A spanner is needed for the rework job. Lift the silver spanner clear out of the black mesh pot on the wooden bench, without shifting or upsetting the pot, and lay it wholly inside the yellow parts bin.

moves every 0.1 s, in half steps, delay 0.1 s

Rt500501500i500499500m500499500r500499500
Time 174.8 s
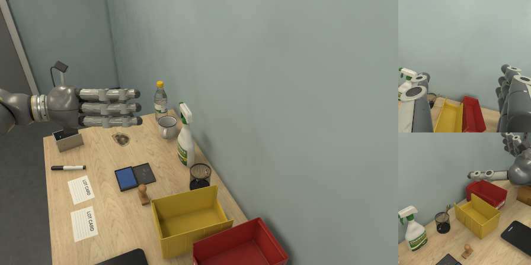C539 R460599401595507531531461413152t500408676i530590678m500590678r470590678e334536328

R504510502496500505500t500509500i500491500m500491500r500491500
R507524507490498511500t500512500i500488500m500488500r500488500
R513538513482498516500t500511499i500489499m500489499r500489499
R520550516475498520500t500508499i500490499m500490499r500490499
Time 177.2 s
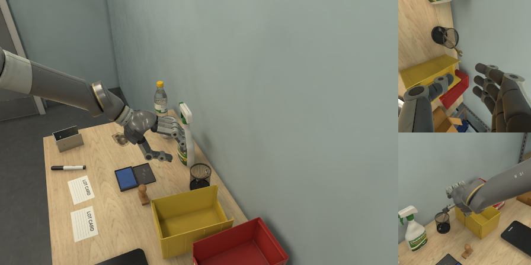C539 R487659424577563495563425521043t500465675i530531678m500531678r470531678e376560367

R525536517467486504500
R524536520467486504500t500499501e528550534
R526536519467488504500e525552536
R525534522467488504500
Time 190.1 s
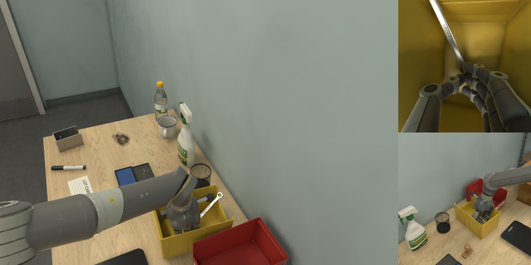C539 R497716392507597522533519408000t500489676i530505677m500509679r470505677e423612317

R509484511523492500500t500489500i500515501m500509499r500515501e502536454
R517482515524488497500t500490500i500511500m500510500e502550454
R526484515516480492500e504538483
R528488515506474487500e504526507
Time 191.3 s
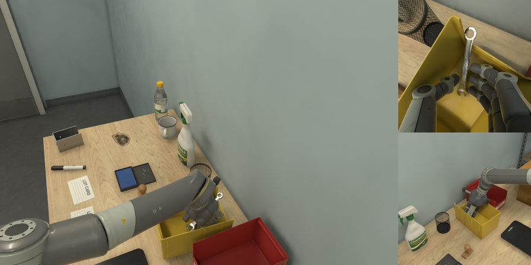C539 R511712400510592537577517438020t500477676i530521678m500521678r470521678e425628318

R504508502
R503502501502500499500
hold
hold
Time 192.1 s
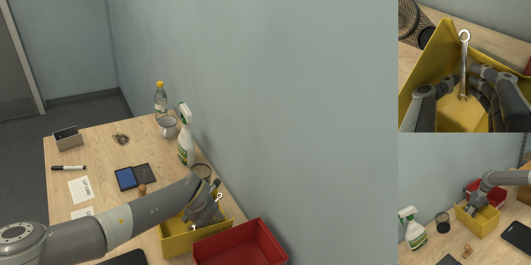C539 R512714400517591537570515430018t500478676i530520678m500519678r470519678e425627316

R502500492504538495500t500512495r500494498
R502500492501536494500t500507497r500494498
R501500490495534492500t500505499m500496499r500494498
R502500492490532488500t500504500
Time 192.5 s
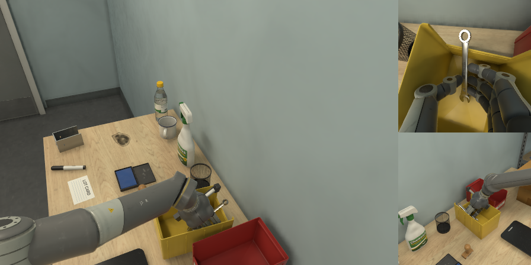C539 R513713397531590532548514414008t500484673i530515676m500516677r470517677e423618313

R501500490483530485500t500503499i500499500m500497499r500495499
R503500489479526485500t500503499i500499500r500497500
R505498492478520488500t500500501i500500501m500500501r500500501
R504498495482514490500t500498501i500501501m500501501r500502501
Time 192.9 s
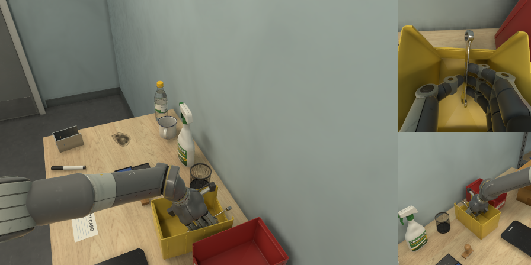C539 R514713395545588513530498405004t500486673i530514676m500513676r470513676e421605324

R502498496489508493500
R499498498t500498501r500501501
Rm500501501r500501501
Rt500497501i500502501m500503501r500502501
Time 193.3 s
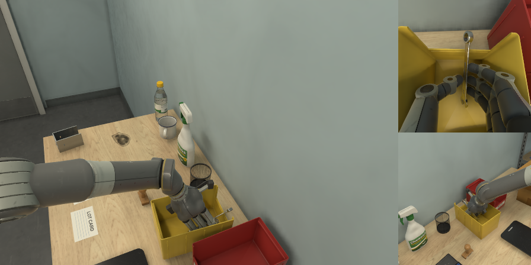C539 R514713394549587504525491404006t500484674i530515677m500514677r470515677e420602332

Rt500500501i500500501m500500501r500499500
R499498498499500503500t500508497i500496498m500495498r500495498
R499496498499500506500t500503501i500495500m500495500r500496500
R499496498t500498501m500496500r500496500
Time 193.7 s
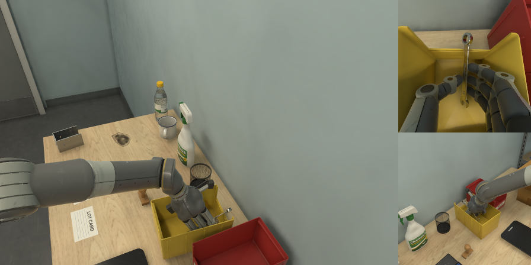C539 R514713394548588504525491404004t500486674i530514677m500513677r470513677e420602332

Rm500502501
Ri500496500r500496500
Ri500495500r500496500
Rt500501500i500498500m500499500r500499500
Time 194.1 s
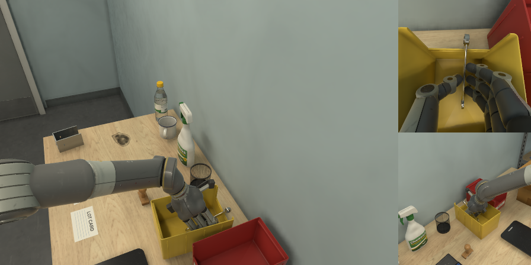C539 R514712394547588504525491404007t500483676i530510678m500514678r470510678e420602331

Rt500510496i500497498m500494498r500497498
Rt500519492i500493496m500489496r500493496
Rt500523489i500489495m500487495r500489495
R497498499i500488495m500491496
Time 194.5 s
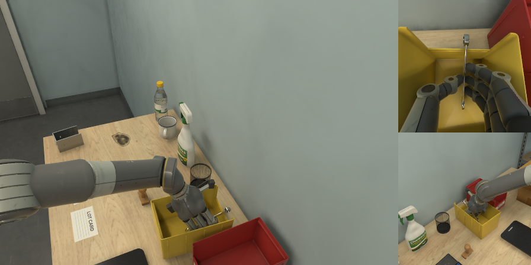C539 R514712394547588504525491404000t500486675i530509677m500509677r470509677e420602332

R492492498504498502500m500490496r500488495
R485488495506498506500
R474486493506496510500
R464490492510494515500
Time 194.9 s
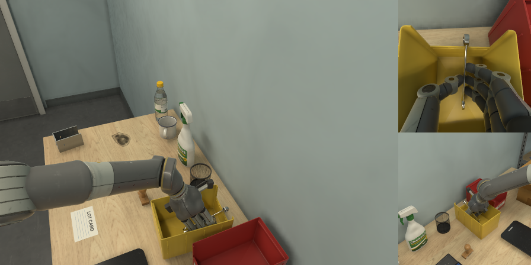C539 R511711393544590507526494404000t500487675i530509677m500509677r470508677e420601329

R462498493509494522500
R464508492508494528500
R471516495506494532500
R477520498505494535500
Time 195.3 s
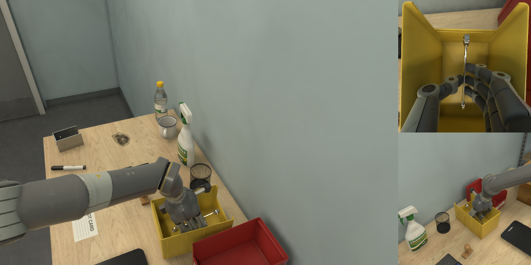C539 R503711392528595514531505405000t500487675i530509677m500509677r470508677e420602320

R483524499503496536500
R488526500502496534500
R492520503501496528500e514572526
R497514502500498519500e507558519
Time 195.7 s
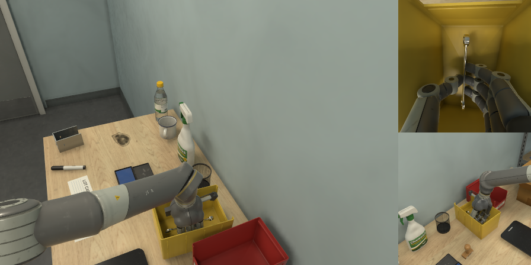C539 R499716392502599517531515406000t500487675i530509677m500509677r470508677e424616321

Re505530511
R500502500
hold
hold
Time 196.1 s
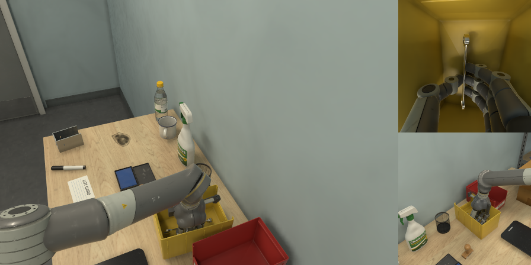C539 R499718392496598517531517406000t500487675i530509677m500509677r470508677e425624323

R500500500t500515493i500491496m500493497r500491496
Rt500505498i500497499m500497499r500497499
Rt500499500i500501500m500501500r500501500
Rt500498500i500502500m500502500r500502500
Rt500497500i500503500m500503500r500503500
Rm500503500
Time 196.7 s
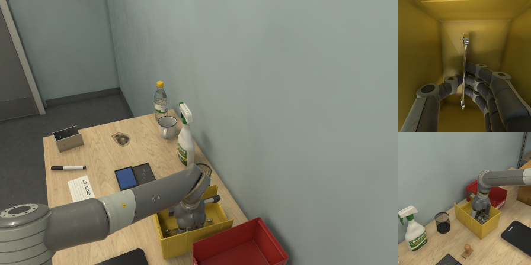C539 R499718392497598517531517406002t500485675i530510678m500510677r470510677e425624323

Ri500502500m500502500r500502500
Ri500504500m500503500r500504500
R499500498498498501500
R501500494485498495500e499496517
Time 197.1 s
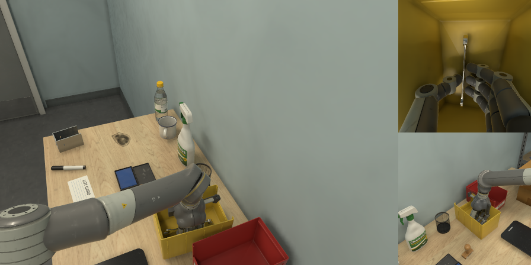C539 R499718392497598517531517406007t500483675i530513678m500513677r470513677e425624323

R502500492470500490500
R500494493468500490500i500501500m500501500
R503486493472500489500
R503466493484502489500t500499501m500501501r500501501
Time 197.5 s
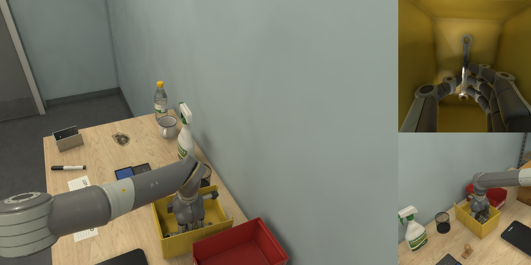C539 R499717391501600500532500405009t500482675i530516678m500515677r470515677e424621330

R500442496497502488500m500501501
R496422498504500483500m500501501e488432455
R496408498508500479500i500501500
R494404499511498479500
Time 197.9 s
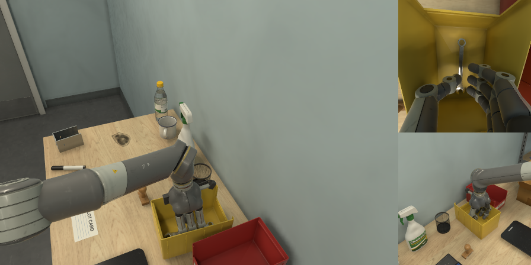C539 R499706390512599495530491405011t500481676i530516678m500516678r470516678e422610328

R492404498513498480500
R481406493513500483500
R468414487511500484500
R465428486
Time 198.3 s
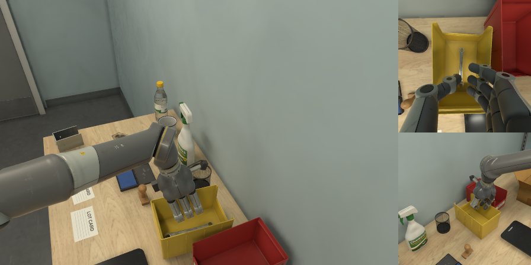C539 R497684389528596503530495405012t500481676i530517678m500516678r470516678e415591315

R469444489502498499500
R484470493
hold
hold
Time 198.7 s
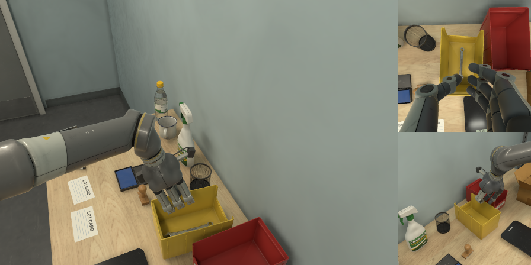C539 R491672387532594506531496405012t500481676i530517678m500516678r470516678e408580309

hold
hold
hold
hold
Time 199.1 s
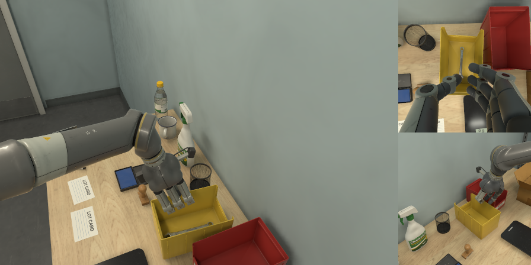C539 R491672387532595506531496405012t500481676i530517678m500516678r470516678e408580309

hold
hold
hold
hold
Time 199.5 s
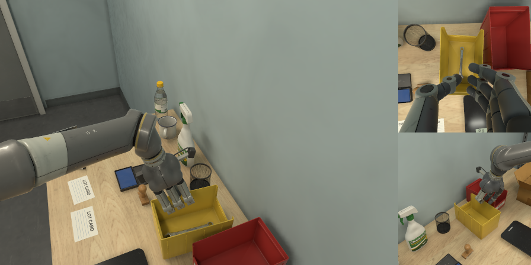C539 R491672387532595506531496405012t500481676i530517678m500516678r470516678e409580309

hold
